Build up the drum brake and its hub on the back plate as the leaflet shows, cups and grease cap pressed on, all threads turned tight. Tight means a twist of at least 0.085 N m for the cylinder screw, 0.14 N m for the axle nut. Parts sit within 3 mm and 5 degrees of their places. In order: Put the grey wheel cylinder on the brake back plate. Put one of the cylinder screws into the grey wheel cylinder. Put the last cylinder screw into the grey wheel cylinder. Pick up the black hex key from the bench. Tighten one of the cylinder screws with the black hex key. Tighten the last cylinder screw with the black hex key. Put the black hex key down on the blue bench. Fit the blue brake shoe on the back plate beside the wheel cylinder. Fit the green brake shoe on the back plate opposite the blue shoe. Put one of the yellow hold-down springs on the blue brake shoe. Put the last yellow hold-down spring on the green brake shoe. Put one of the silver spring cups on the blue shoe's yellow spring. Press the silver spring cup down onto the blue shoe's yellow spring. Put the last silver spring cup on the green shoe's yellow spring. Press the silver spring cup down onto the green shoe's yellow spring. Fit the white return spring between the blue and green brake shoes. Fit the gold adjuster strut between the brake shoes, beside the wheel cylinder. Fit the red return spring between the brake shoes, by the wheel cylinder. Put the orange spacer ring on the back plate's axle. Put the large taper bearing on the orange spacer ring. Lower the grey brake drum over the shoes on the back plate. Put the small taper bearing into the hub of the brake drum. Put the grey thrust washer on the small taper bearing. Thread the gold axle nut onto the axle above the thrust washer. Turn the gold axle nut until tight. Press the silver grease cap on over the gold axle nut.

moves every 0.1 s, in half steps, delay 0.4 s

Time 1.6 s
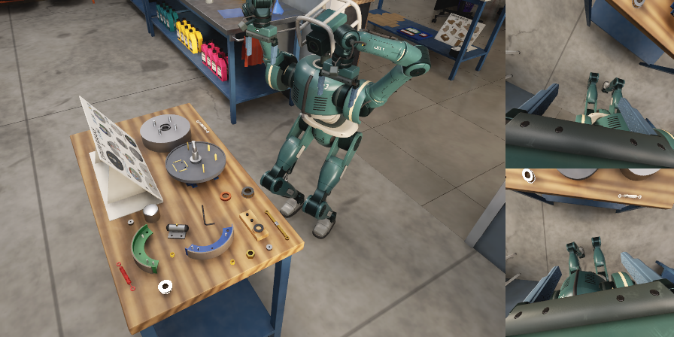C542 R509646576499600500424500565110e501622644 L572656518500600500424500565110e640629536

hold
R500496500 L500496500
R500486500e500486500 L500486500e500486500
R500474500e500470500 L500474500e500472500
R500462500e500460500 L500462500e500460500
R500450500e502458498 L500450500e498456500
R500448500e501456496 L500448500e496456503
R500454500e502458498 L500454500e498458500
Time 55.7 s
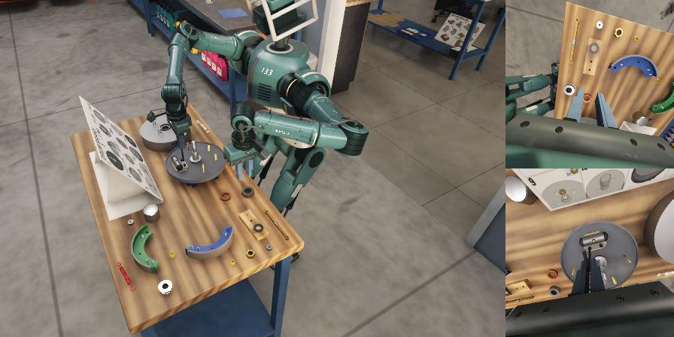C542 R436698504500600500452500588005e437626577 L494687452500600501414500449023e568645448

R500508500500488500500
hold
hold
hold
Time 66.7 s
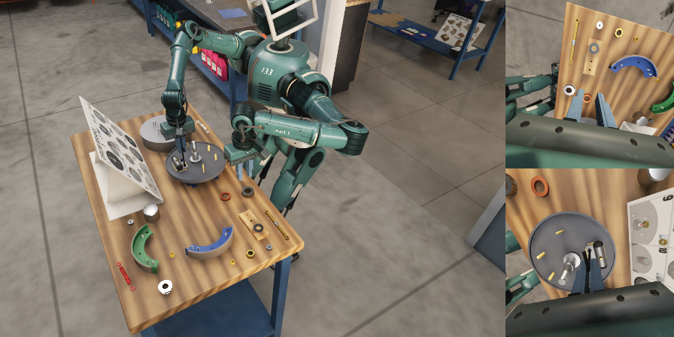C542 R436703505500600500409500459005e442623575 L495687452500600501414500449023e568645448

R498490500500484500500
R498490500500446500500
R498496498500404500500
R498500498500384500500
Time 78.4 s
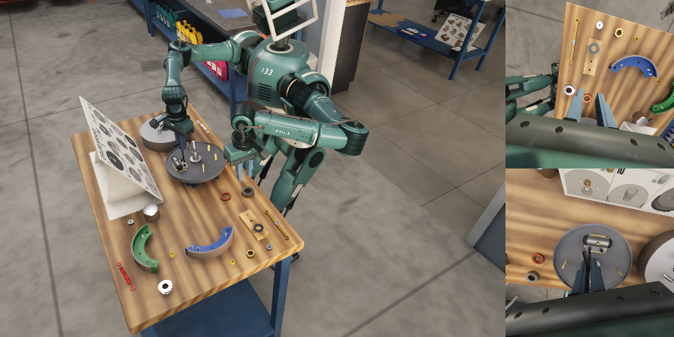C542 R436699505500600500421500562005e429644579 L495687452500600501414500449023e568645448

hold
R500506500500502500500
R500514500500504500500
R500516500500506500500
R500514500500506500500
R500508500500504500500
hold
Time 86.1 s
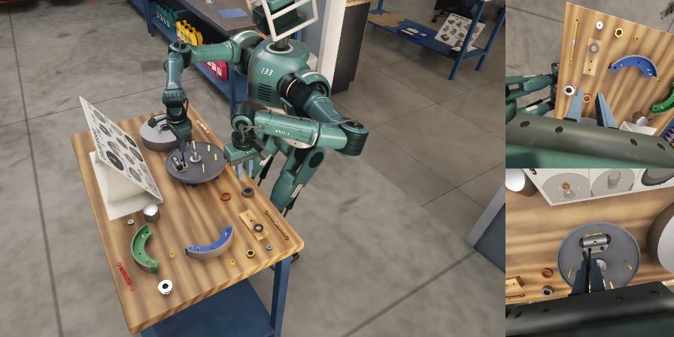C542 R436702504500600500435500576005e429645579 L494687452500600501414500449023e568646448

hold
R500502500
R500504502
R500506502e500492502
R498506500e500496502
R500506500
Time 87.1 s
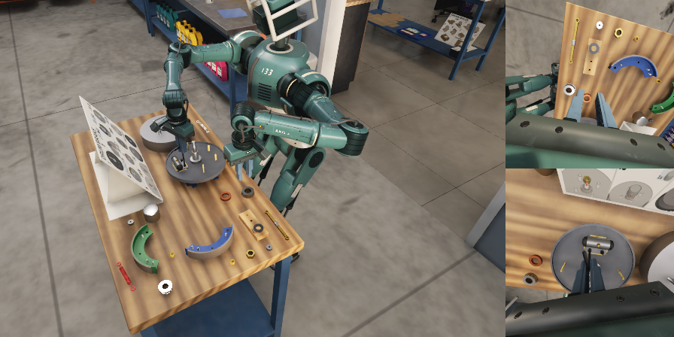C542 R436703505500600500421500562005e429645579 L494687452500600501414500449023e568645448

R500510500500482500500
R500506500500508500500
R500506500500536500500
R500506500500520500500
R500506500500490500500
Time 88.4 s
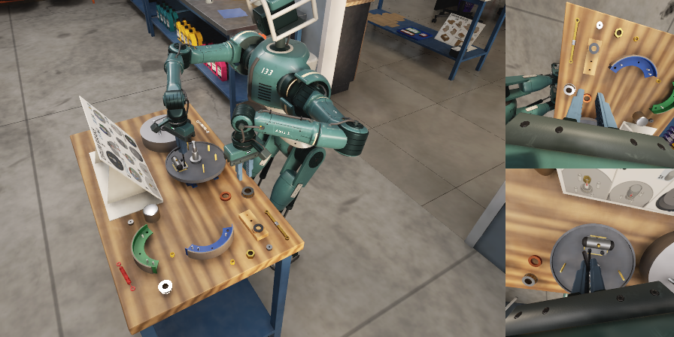C542 R436704505500600500421500562005e429646579 L495687452500600501414500449023e568646448

R498504498500618500500
R498504498500616500500
R498504498500618500500
R498504498500616500500
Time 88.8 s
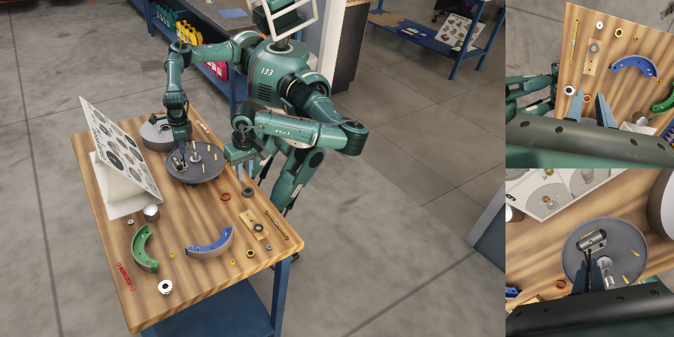C542 R436704504500600500485500599005e429644579 L495687452500600501414500449023e568646448

R498504498502616500500
R498504498502618500500e508482499
R498504500500616500500
R498504500500620502500
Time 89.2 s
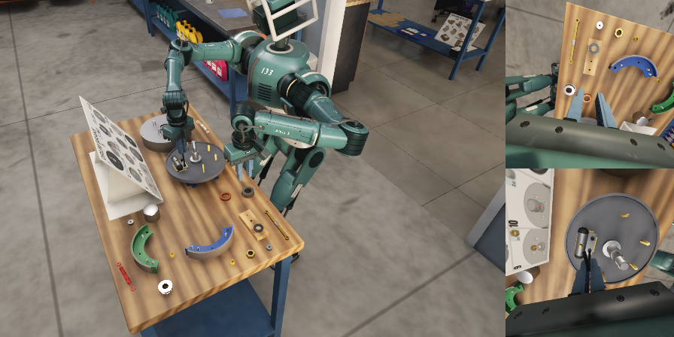C542 R436704504500600500566500575005e430642579 L495687452500600501414500449023e568646448

R498504500502618502500
R498504500502618500500
R498504500500616500500
R498504500500616500500
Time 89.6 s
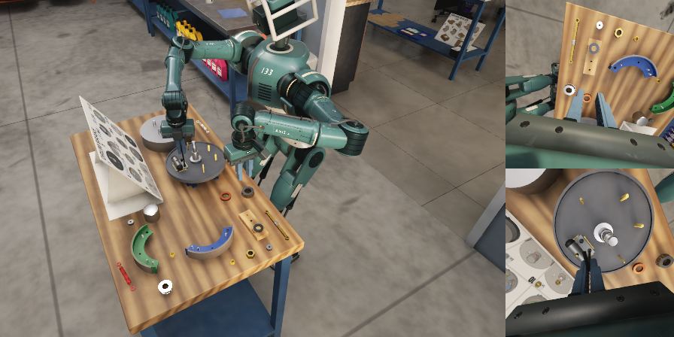C542 R436704504500600500600500500005e431638578 L494687452500600501414500449023e568645448

R498504500502616500500
R498504500502618500500e513478496
R500502502500610502500
R500502500500570502500
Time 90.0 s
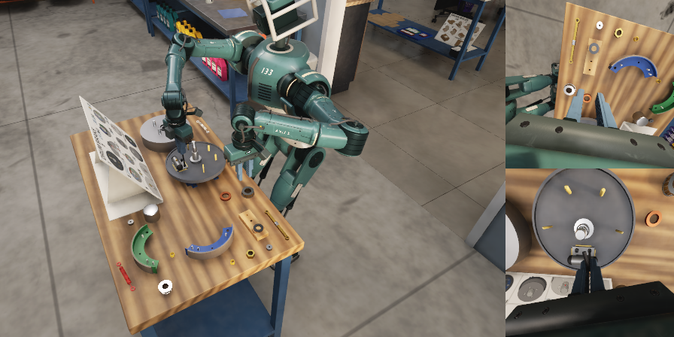C542 R436704504500600500565500424005e433635578 L495687452500600501414500449023e568645448

R500502500500526500500
hold
hold
R500496500500496500500
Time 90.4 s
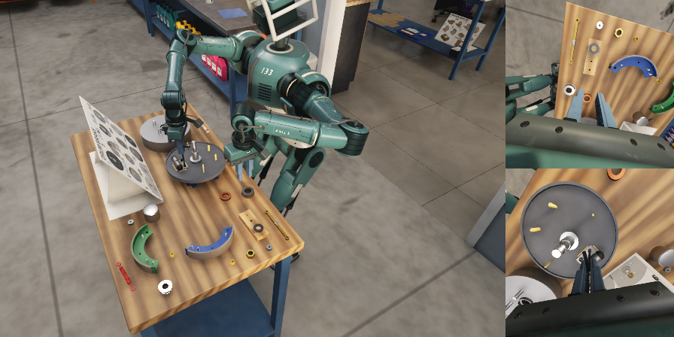C542 R436704504500600500487500401005e435631577 L495687452500600501414500449023e568645448

R500490498500484500500
R500488498500446500500
R500494498500408500500
R500500498500390500500
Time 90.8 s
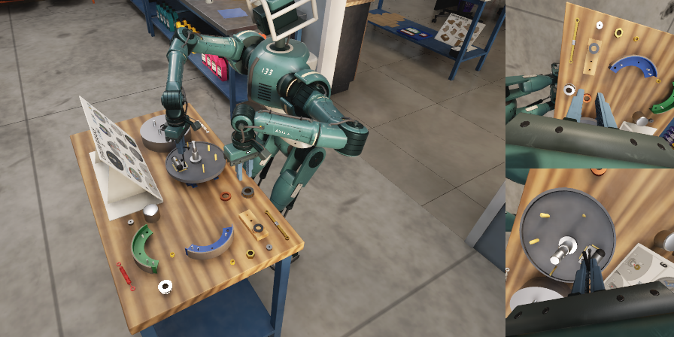C542 R436704504500600500476500403005e435630577 L494687452500600501414500449023e568645448

R500502498500384500500
R500500500498386500500
R502500500498384500500
R502500500500386500500
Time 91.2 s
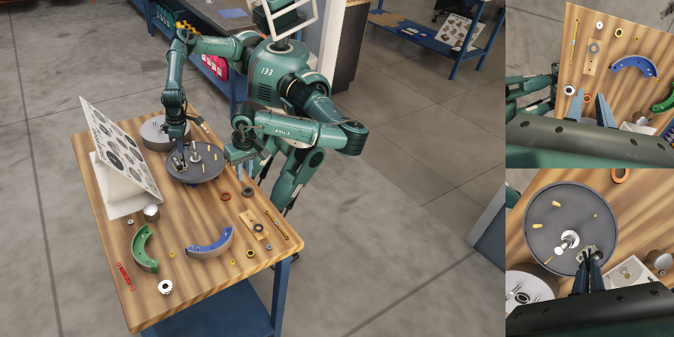C542 R436702504500600500513500401005e434632577 L494687452500600501414500449023e568645448

R502500500500384500500e496510501
R502500500498384500500
R502500500500392500500
R500500500500430500500
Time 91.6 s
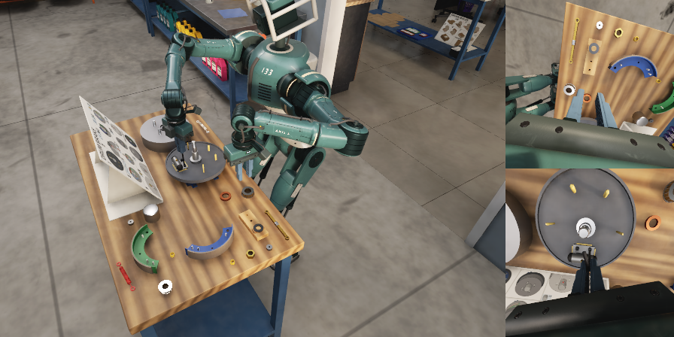C542 R436702504500600500584500445005e432636578 L494687452500600501414500449023e568645448

hold
R500500500500496500500
hold
hold
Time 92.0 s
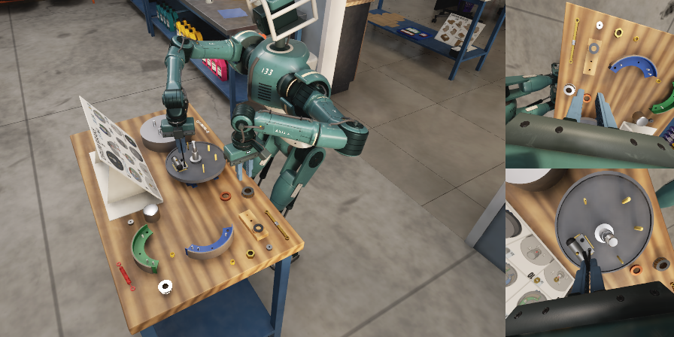C542 R436702504500600500597500526005e431639578 L494687452500600501414500449023e568645448

R502504500
R502506502
R502506502
R500506500
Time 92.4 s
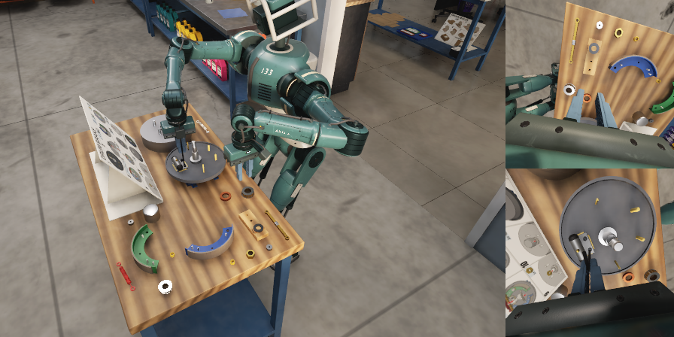C542 R436702504500600500593500536005e431639578 L494687452500600501414500449023e568645448

R500506500
R500508500
hold
hold
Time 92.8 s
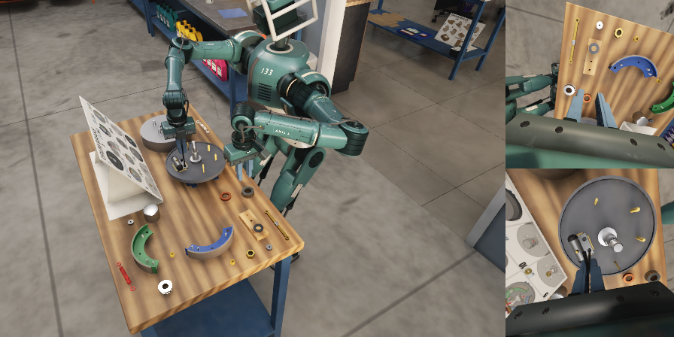C542 R436703504499600500593501536005e431640578 L494687452500600501414500449023e568645448

R500500500
R498492500
R498480500
R500472500
R500482500
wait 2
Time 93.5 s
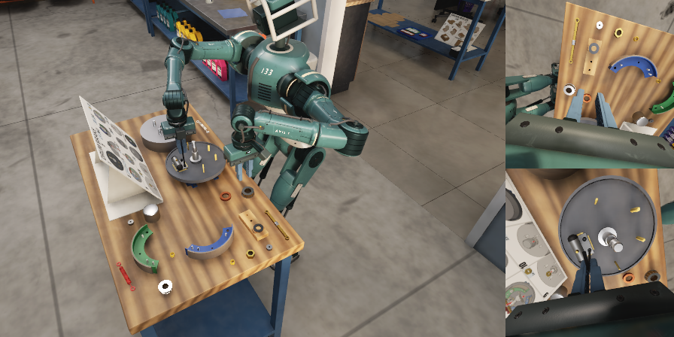C542 R436703504500600500593500536005e431640578 L494687452500600501414501449023e568645448

hold
hold
R500502500500454500500
R500506500500408500500
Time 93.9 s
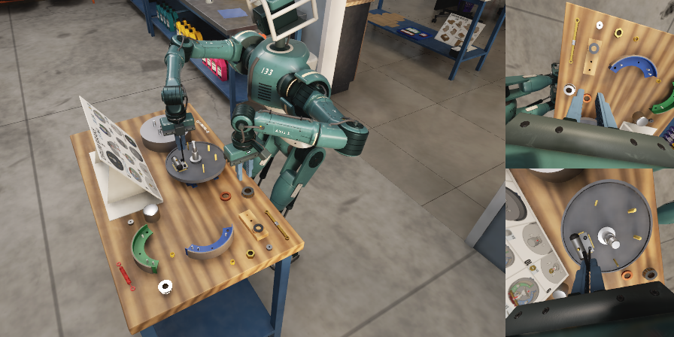C542 R436699504500600500593500536005e431638579 L494687452500600501414500449023e568645448

R500508500500392500500
R502506502500390500500
R500506502500390500500
R500506502500388498500e496508503
R500506502500390500500
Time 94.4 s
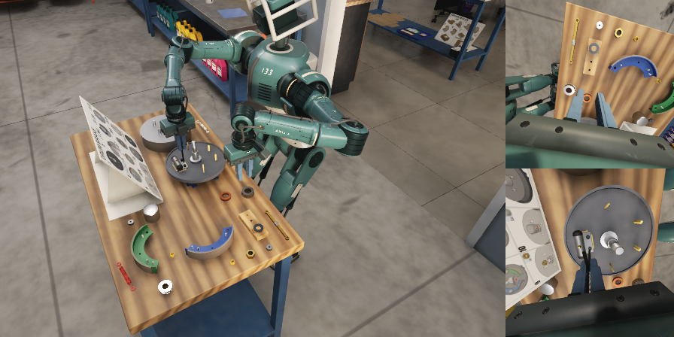C542 R436700504500600500577500564005e431639579 L494687452500600501414500449023e568645448

R500506500498388500500
R500506500500390500500
R498506502500396500500
R500504502500434500500
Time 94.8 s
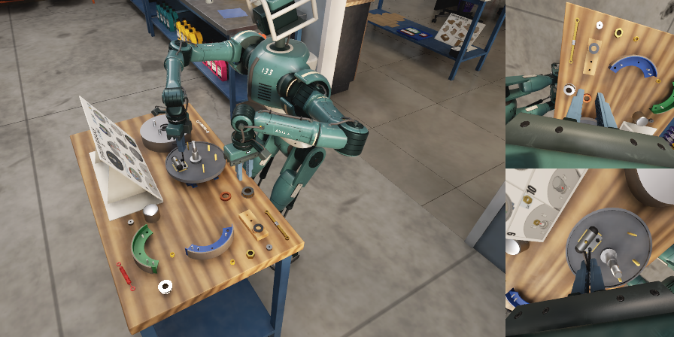C542 R436701504500600500506500600005e430643579 L494687452500600501414500449023e568645448

hold
hold
R500500498500500500500
hold
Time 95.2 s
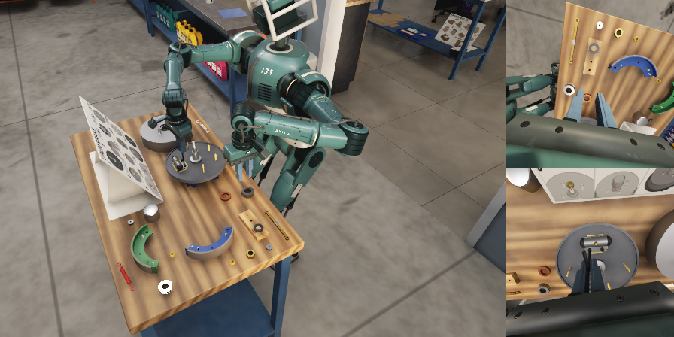C542 R436702504500600500431500573005e429645579 L494687452500600501414500449023e568645448

R500500500
hold
hold
R500502500
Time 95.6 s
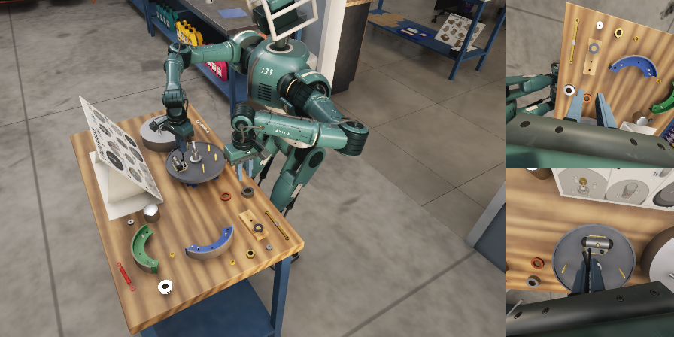C542 R436703504500600500425500566005e429646579 L494687452500600501414500449023e568645448

R500504500
R500506502
R500506502
R500508500
hold
R498510500
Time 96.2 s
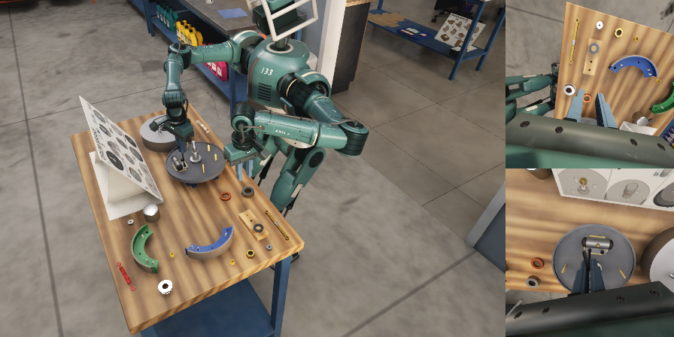C542 R436703504500600500425500566005e429646579 L494687452500600501414500449023e568645448

hold
hold
hold
R500504498500542500500
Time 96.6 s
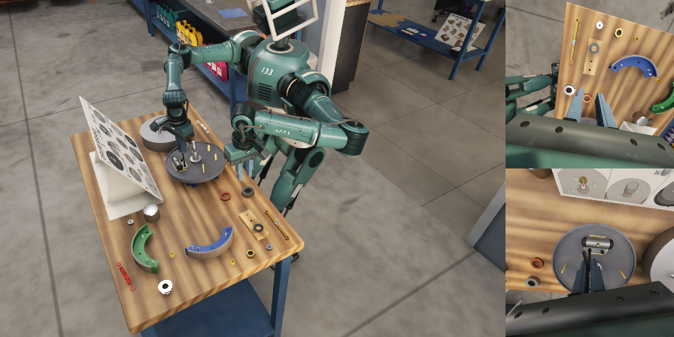C542 R436703505500600500425500566005e429646579 L495687452500600501414500449023e568645448

R500504498500584500500
R500504498502600500500
R500504498502602500500
R500504498500604502500e505486495
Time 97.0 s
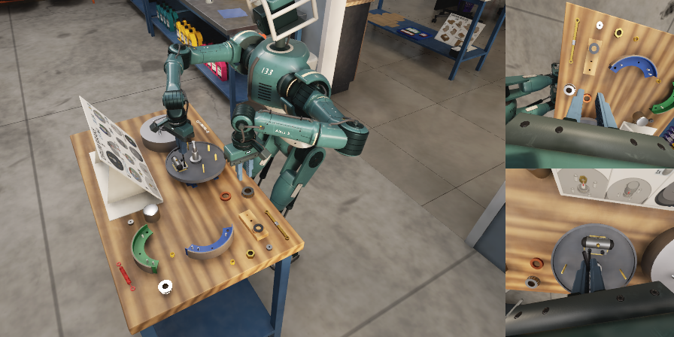C542 R436704505500600500427501568005e429646579 L495687452500600501414500449023e568645448

R500504498500598502500
R500504498500562500500
R500504498500524500500
hold
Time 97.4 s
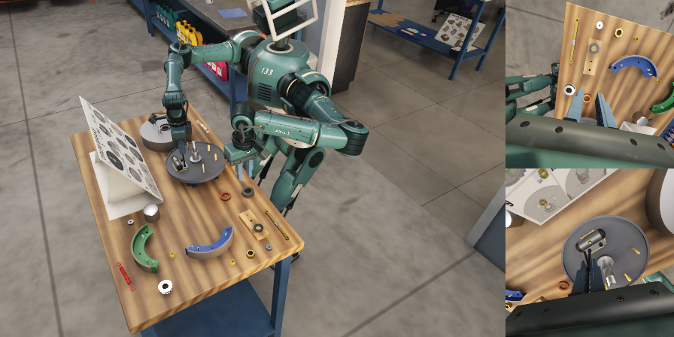C542 R436704504500600500491500600005e429645579 L495687452500600501414500449023e568645448

hold
R500504498500528498500
R498502498498550498500
R500502498498540500500
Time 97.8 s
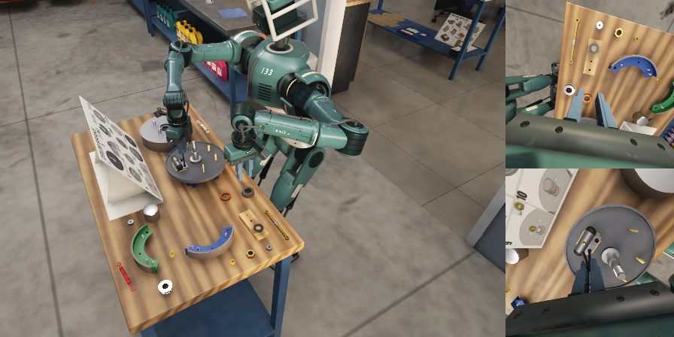C542 R436704504499600500526500597005e430643578 L494687452500600501414500449023e568645448

hold
hold
hold
R498500498498486500500
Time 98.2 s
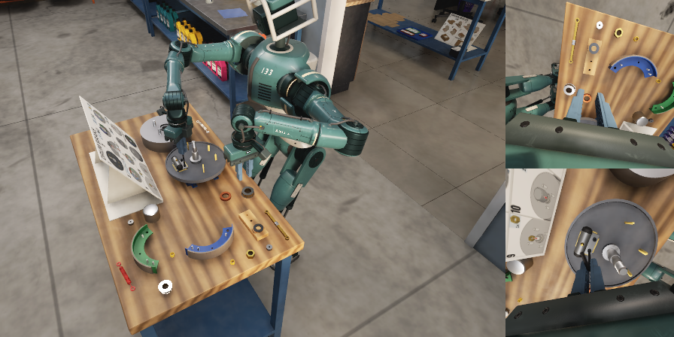C542 R436704504500600500545500589005e430643578 L494687452500600501414500449023e568645448

R498498498498468498500
R498496500498470500500
R498494500498480500500
R500490500500490502500
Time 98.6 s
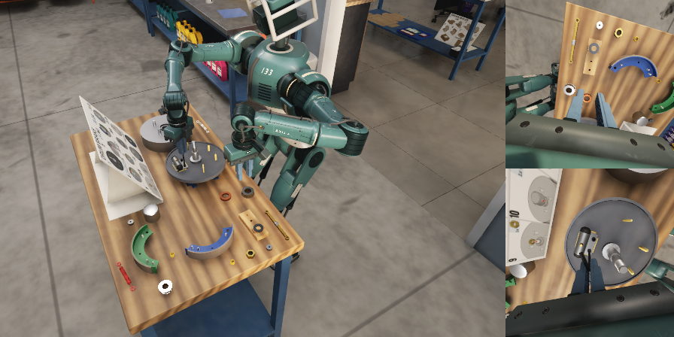C542 R436704504500600501546500589005e430643578 L494687452500600501414500449023e568645448

R500490498
hold
hold
hold
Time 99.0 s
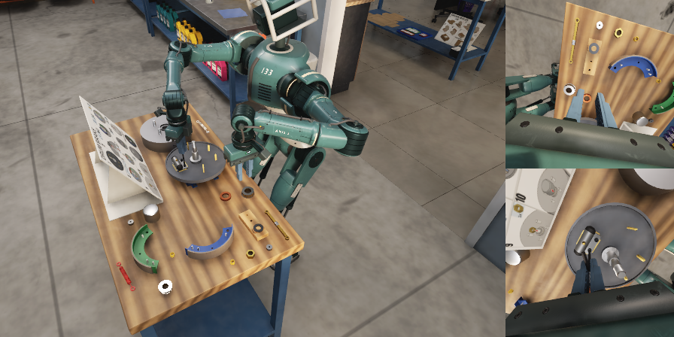C542 R436703504501600500528500596005e429643579 L494687452500600501414500449023e568645448

R500490502500488498500
R500480502500474498500
R498476502500458500500
R497476505500444500500
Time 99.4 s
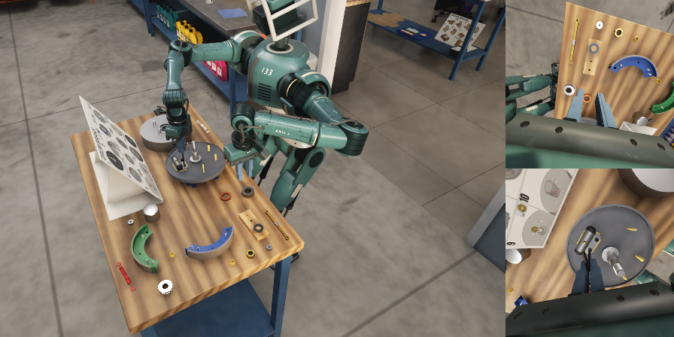C542 R436702504500600500528500596005e430643579 L494687452500600501414500449023e568645448

R494478509500436500500
R492482514500434500500
R491486518500436500500
R489490520500434500500
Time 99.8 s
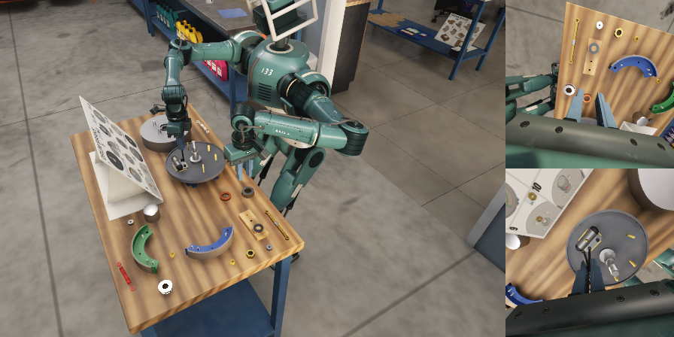C542 R436698504500600500504500600005e430642579 L494687452500600501414500449023e568645448

R489494520500434500500
R489498516500436500500e491498518
R492506514500436500500
R494510511500440500500
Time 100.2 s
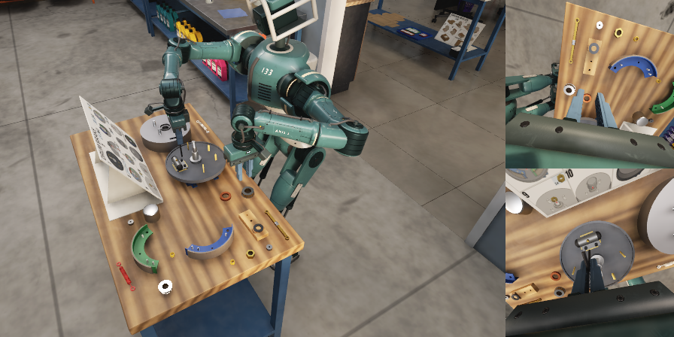C542 R434694508500600500457500590005e428641582 L494687452500600501414500449023e568645448

R497512507500452500500
R498510502500466500500
R500506500500482500500
hold
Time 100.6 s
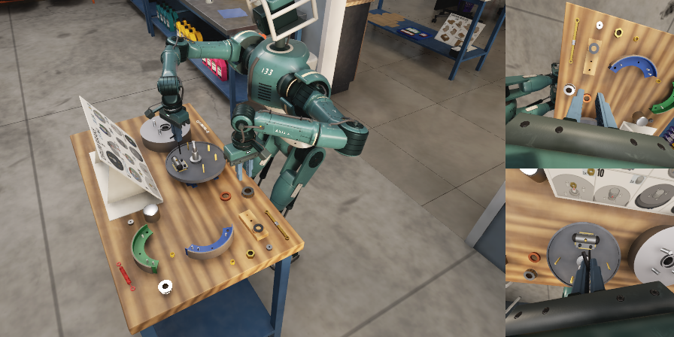C542 R432695511500600500420500560005e426641586 L494687452500600501414500449023e568645448

hold
hold
hold
R500510500502520500500
